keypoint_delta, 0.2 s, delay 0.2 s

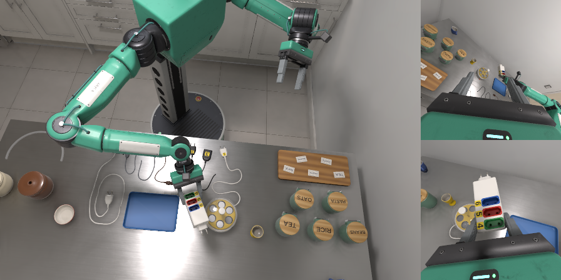R -47 1010 218, 18 72 -67, -93 -9 -35, 58. L 278 721 538, -20 47 -86, -84 -53 -10, 78. Camera 1231, 2 91 41, 100 -2 0

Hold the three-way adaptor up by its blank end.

R520491529517506535569487496 L477559473547506479503536536
